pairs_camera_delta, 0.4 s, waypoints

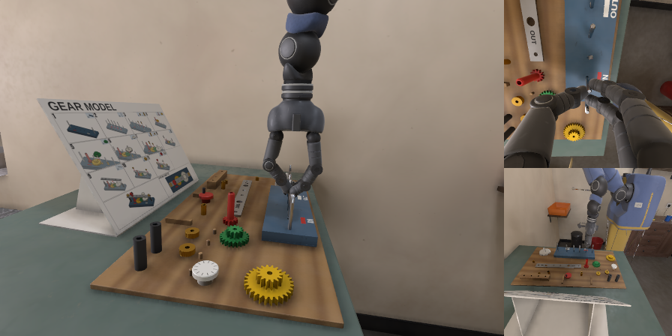R 86 37 530, -1 96 28, 99 4 -12, 0, tips 0 -10 176, 15 11 178, -15 5 176. Base. Camera 272, 6 -97 -24

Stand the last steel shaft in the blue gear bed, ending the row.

position x=+0 y=+9 z=+3 rotation rx=+0.3 ry=+0.1 rz=-0.3 grip=+1 thumb thumb_x=+0 thumb_y=+6 thumb_z=-2 index index_x=+0 index_y=-9 index_z=-4 middle middle_x=+0 middle_y=-1 middle_z=+0 | base forward=+0 left=+0 turn_left=+0.0
